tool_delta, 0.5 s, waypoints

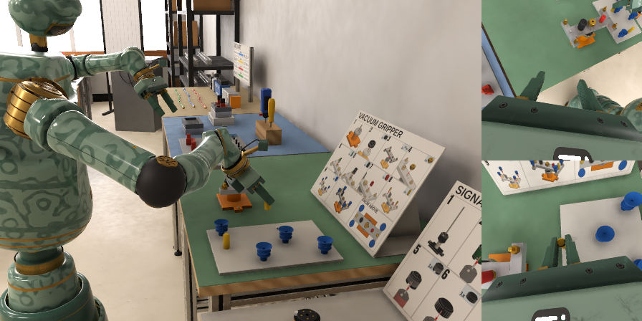R 72 465 1080, 61 76 22, 34 1 -94, 14. L -247 317 1480, 57 77 -28, -44 -1 -90, 64. Base. Camera 555, 0 32 95, 100 0 0

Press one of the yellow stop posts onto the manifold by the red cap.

R490418422504499495486 L500500500 B500500500
